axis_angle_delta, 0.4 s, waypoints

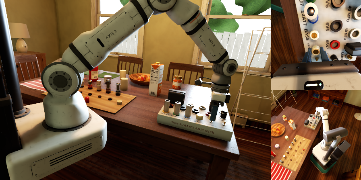R 578 -309 81, 0 0 -100, 91 41 0, 29. Base. Camera -117 -536 400, 65 69 -32, 74 -67 6

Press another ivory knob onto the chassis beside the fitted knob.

position: 0.0 0.0 -1.6; gripper: 0.1
base: 0.0 0.0 0.0
